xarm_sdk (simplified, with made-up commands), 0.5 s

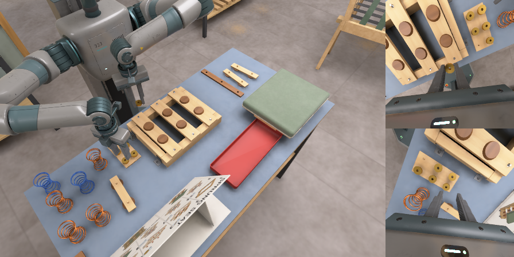R 556 -282 960, 1 0 -100, 92 38 1, 41. L 421 -90 1001, 1 -1 -100, -30 -96 1, 27. Base. Camera 1087 -396 1771, -42 39 -82, 70 71 -2
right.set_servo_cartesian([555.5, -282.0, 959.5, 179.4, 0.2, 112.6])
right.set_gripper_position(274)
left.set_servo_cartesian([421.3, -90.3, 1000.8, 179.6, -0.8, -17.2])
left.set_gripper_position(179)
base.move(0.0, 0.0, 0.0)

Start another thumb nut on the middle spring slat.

right.set_servo_cartesian([537.8, -279.1, 918.6, 179.8, -0.1, 112.5])
left.set_servo_cartesian([423.5, 73.5, 1025.0, 179.9, 0.1, 40.0])
left.set_gripper_position(96)
